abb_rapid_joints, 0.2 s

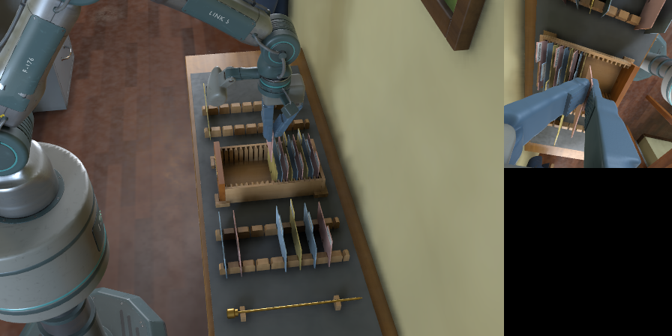R joints 5 28 97 3 56 -89, 584 -38 195, -1 4 -100, -99 13 2, 1. Torso joints 221. Base. Camera 305 -898 1041, 18 66 -73, 97 -26 1
MoveAbsJ [5.0,28.1,96.8,2.8,55.7,-89.2], vmax, fine, tool0;
g_MoveTo 0.7;
Set_torso [221.2];
Set_base [0.0,0.0,0.0];

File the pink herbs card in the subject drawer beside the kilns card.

MoveAbsJ [6.1,30.1,99.2,3.0,51.3,-90.6], vmax, fine, tool0;
g_MoveTo 0.0;
